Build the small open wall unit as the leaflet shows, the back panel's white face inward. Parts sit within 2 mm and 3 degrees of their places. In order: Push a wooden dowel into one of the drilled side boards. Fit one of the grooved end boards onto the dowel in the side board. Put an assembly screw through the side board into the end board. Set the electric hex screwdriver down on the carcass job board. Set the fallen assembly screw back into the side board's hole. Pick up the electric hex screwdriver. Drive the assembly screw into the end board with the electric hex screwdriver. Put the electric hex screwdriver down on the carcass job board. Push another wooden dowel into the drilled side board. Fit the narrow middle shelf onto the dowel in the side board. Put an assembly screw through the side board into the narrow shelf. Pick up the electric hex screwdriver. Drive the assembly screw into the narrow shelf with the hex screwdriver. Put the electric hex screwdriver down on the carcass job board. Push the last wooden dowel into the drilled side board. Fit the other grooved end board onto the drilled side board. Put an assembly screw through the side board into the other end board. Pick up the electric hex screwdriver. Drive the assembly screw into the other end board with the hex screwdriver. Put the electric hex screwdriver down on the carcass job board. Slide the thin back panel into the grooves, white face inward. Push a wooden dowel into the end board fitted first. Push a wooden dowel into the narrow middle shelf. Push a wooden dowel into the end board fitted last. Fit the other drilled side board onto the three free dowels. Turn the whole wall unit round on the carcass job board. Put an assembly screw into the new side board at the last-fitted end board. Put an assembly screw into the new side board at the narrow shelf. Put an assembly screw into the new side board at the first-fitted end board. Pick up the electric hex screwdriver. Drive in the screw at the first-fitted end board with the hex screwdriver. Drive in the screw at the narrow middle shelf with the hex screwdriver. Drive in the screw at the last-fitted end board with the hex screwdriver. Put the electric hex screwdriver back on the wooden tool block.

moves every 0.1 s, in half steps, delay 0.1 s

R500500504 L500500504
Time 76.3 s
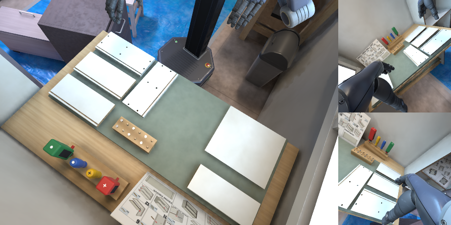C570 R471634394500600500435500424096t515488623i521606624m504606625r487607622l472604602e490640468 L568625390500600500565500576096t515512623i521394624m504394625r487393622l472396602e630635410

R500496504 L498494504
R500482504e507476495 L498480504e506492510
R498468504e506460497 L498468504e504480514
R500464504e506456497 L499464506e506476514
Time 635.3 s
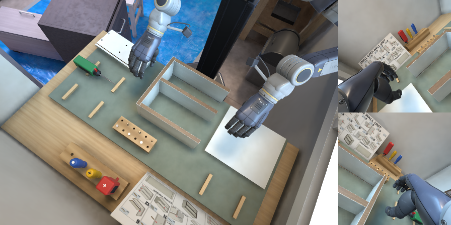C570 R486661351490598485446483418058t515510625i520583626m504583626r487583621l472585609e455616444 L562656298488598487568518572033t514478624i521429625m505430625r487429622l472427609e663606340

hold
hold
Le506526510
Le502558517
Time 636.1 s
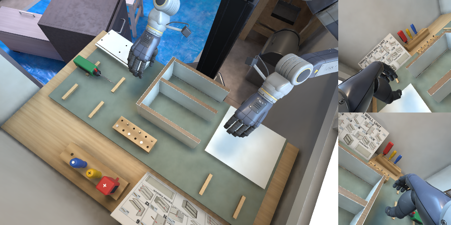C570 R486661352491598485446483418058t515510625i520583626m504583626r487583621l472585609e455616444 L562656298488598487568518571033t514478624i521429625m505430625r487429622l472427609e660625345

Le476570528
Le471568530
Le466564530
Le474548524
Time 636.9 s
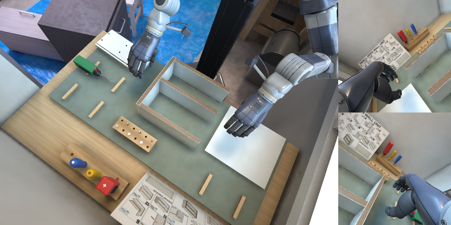C570 R486661352491598485446483418058t515510625i520583626m504583626r487583621l472585609e455616444 L562656298488598487568518571033t514478624i521429625m505430625r487429622l472427609e651643352

Lt500515502i500481500m499489501r500495500l500499500
Lt500535497i500464494m499472498r500485500l499489499
Lt500547487i500452484m500456491r500464495l498472493
Lt500542481m500454484r500455488l496462486
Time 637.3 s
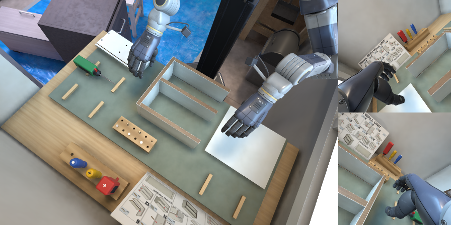C570 R486661352491598485446483418058t515510625i520583626m504583626r487583621l472585609e455616444 L562656298488598487568518571096t515511622i521392620m503401623r487411622l471414608e651643352

Lt498524485i500478487r500460484l498462476
Lt501510492m500485491l500477481
Lt501503497r500489493
Lr500496497l500496495
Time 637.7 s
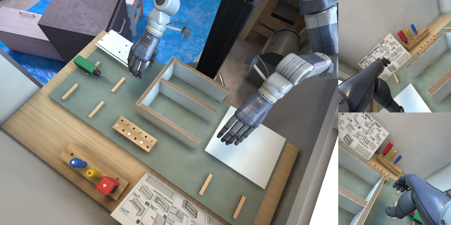C570 R486661352491598485446483418058t515510625i520583626m504583626r487583621l472585609e455616444 L562656298488598487568518571096t515536607i521371607m503370609r487371606l470377586e651643352

R504500500t500508500i501493500m500491500r500491500l500491500 L506500501
R517500493501500498500t500512500i501489500m500488500r500488500l500488500 L518504496499498497500t500500499
R535500485i500489500m500494500r500495500l500495500 L539510487498496495500
R557502473504500497500t500504500m500496500r500496500l500497500e519504422 L560516475500494491500
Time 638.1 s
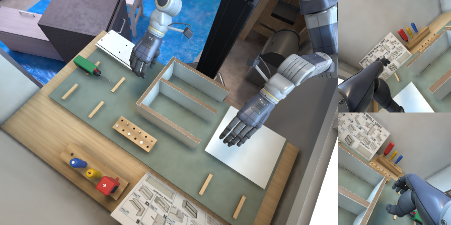C570 R490661350491599486446484418038t515520625i521573626m504573626r487574621l472575609e456617439 L567657297490599486567517572096t515536606i521370607m504369609r487369605l470376585e653643354

R573502464506500497500t500501499i500497499m500498499e529502402 L577522470499492488500
R582502460506500497500t500510498i500494499m500495499e539502396 L586528466499490488500
R584504461506500497500t500501500i500500499m500499500l500499500e547504398 L586532466499490488500
R584504461506498497500i500502500e556504403 L583538467498492487500
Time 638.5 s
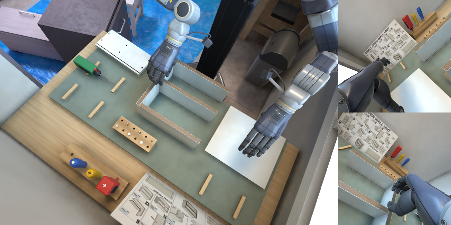C570 R508662341494599491445489417028t515526624i521568625m504569625r487572621l472574609e464618419 L585663289500599486563511577096t515536606i521370607m504369609r487369605l470376585e659642361

R587504460507498495500e562502408 L580544468498492487500
R587506460505500494500e567500416 L579550469499492488500
R586508462505500496500e573498421 L577554470498492490500
R584510461506498497500e577496427 L575556469498492490500
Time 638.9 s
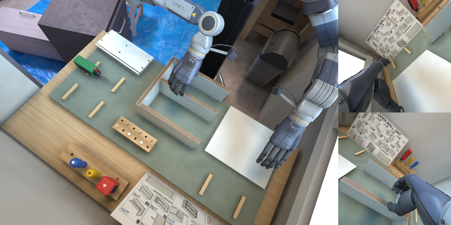C570 R528663332497600496445496416034t515523624i521571625m504571625r487572621l472574609e478618402 L604674281509599485559507580096t515536606i521370607m504369609r487369605l470376585e663643368

R579514462506500497500e576498438 L574558471498492490500
R571520465502500496500e574502449 L571562472498492490500
R555522473502500496500e560504464 L566564474498494490500
R534520482 L562560476498494490500
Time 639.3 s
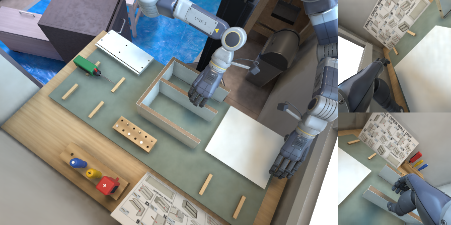C570 R544668324500600501445500416034t515523624i521571625m504571625r487572621l472574609e492618391 L620688274517598486555503583096t515536606i521370607m504369609r487369605l470376585e664645371

R516512491 L550548481497494492500
R505504498 L533532488498496495500
L519518494
R498500504
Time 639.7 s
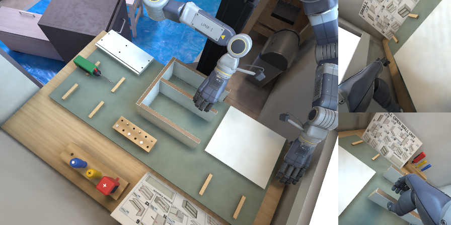C570 R546669322500600501446500416034t515523624i521571625m504571625r487572621l472574609e495619390 L629697271521597486553501585096t515536606i521370607m504369609r487369605l470376585e663646371

L499500502498500499500
Ll499498498
hold
hold
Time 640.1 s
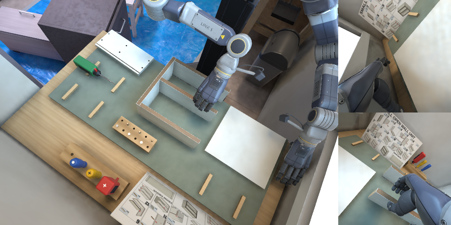C570 R546669322500600500446500416034t515523624i521571625m504571625r487572621l472574609e495619390 L629697271522596485553501585096t515536606i521370607m504369609r487369605l469375584e663646371

Ll500499499
hold
R502496505 L503494504
R503494506 L503492504
L503494504
hold
